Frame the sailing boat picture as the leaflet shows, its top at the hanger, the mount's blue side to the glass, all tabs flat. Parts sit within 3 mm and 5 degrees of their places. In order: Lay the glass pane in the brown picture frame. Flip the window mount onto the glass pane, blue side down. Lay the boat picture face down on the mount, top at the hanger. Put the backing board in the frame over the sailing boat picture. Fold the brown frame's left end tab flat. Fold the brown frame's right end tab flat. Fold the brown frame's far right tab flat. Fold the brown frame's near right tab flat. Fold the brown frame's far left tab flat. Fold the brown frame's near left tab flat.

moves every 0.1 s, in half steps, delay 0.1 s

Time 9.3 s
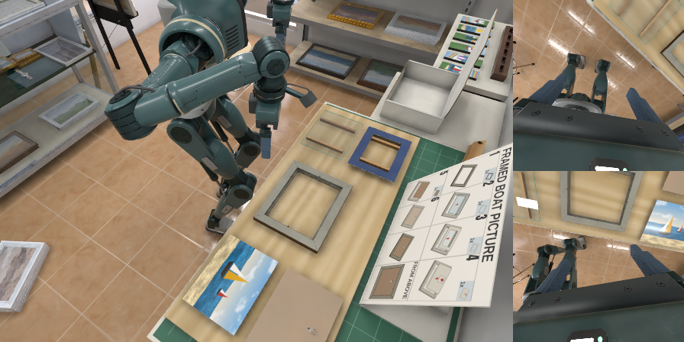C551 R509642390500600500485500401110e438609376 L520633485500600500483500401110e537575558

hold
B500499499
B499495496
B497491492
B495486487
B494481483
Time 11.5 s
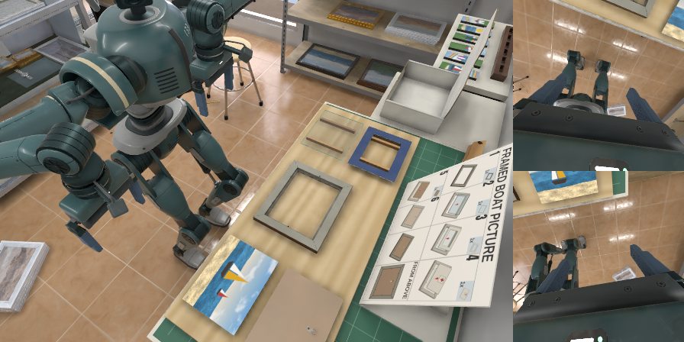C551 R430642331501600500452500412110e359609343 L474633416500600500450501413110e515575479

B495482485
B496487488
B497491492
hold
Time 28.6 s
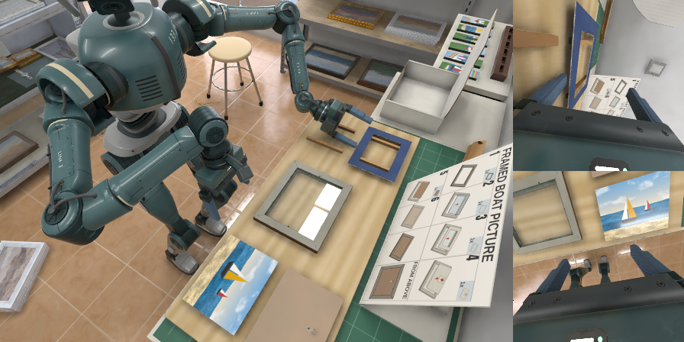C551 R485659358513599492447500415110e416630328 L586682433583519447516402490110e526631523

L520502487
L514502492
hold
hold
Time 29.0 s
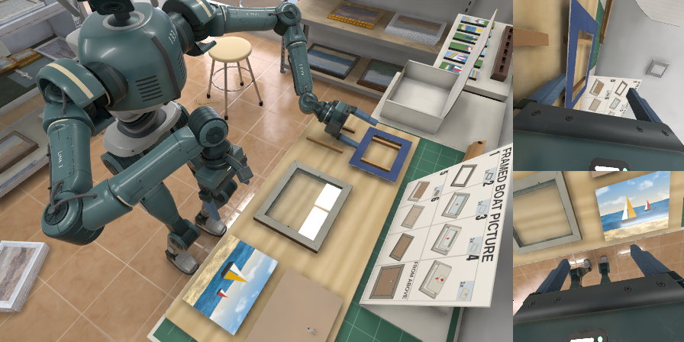C551 R485659358513599492447500415110e416630328 L589682431583520447516402489110e527631521

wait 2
L503502501501498502460
L503502501502498503460
L502502499502500503460
L500502500503500505460
L500504500503500505460
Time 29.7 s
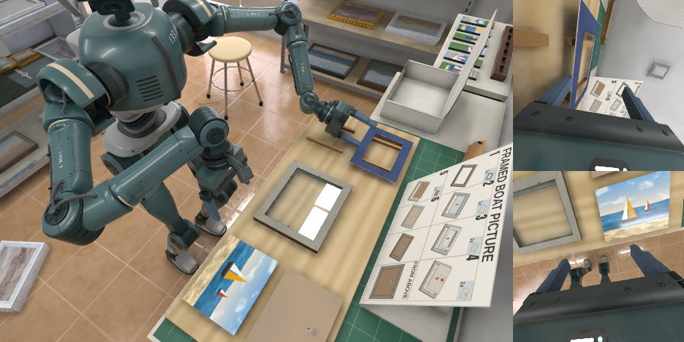C551 R486659358513599492447500415110e416630328 L589682431583522448518402489087e527630520

L500504500503500505460
L500504500503500505460
L500502500503500505460
L498504501503500505460
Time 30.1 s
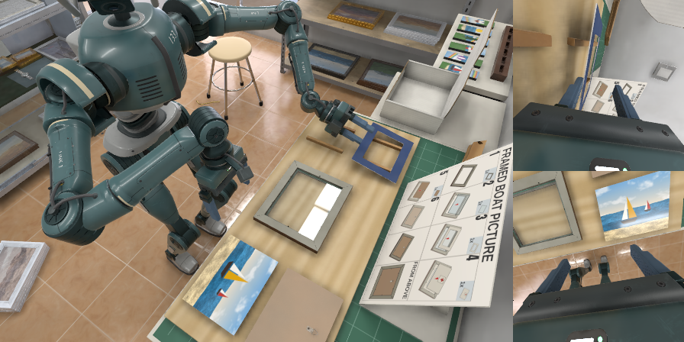C551 R486659358513599492447500415110e416630328 L589683431582526449522403486051e527629520

L498506501506500506460
L500504500506500506500
L500502500503500505500
L500502500
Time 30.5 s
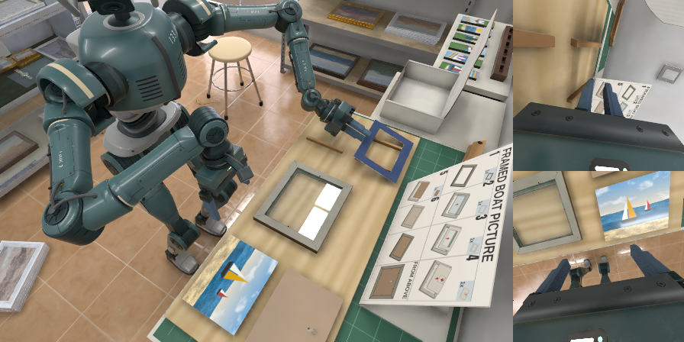C551 R486659358513599492447500415110e416630328 L589684431580531449526405483015e527627520

hold
hold
L500486500499500498500
L500470500495500496500
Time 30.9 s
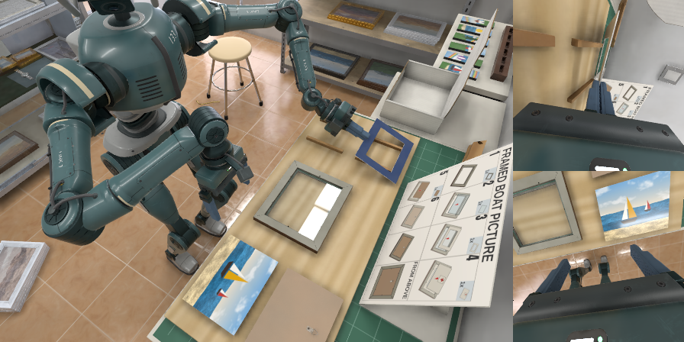C551 R486659358513599492447500415110e416630328 L589684431580532450527405483001e527627520

L496450497485498497500
L492438493473494501500
L484436488455488514500
L477444483440486524500
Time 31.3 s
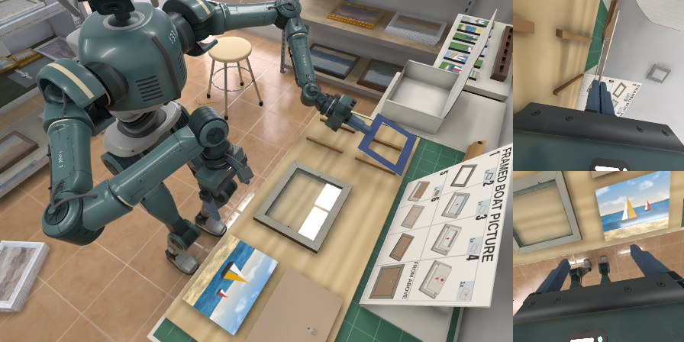C551 R486659358513599492447500415110e416630328 L588675431581526448527404493001e527626523

L470452480428484531500e496512509
L465458478423482534500
L459464472422484537500
L454472471423486538500
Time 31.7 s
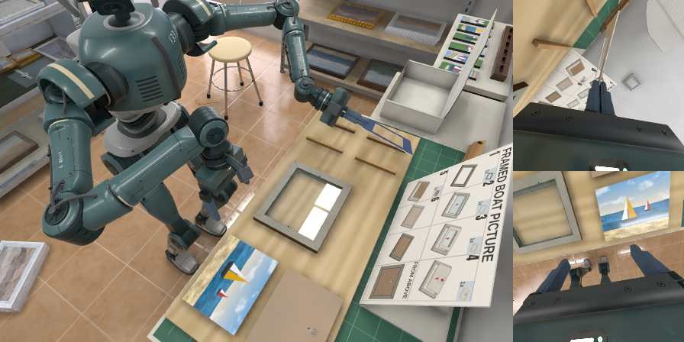C551 R486659358513599492447500415110e416630328 L582664427583518447544420542001e526628525

L449478466423486538500
L444482465424488540500
L440488462425488542500
L439492461426488544500e500542463
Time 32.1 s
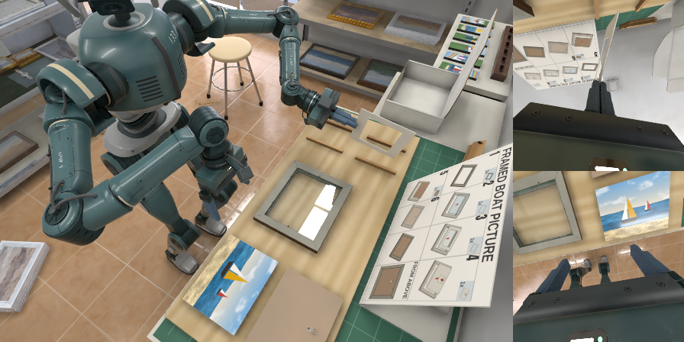C551 R486659358513599492447500415110e416630328 L572659420584513447554470578001e525636522

L436500460427488545500e499544457
L434506459429486549500e496548452
L430512457430486551500e491558448
L430516457430486551500e485562444
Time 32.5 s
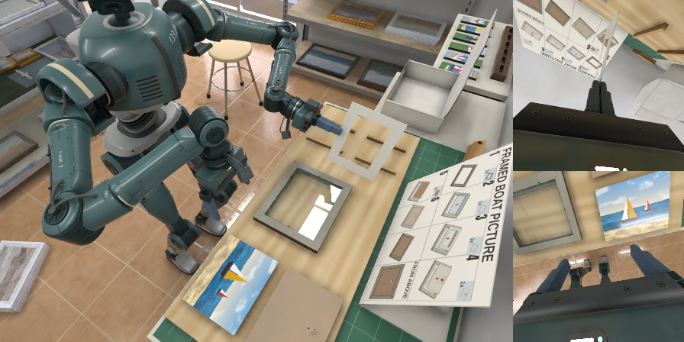C551 R486659358513599492447500415110e416630328 L558659412584513448546532583001e525645514

L430524457432486551500
L429528455432484551500
L426536454433480553500
L425540455438480553500
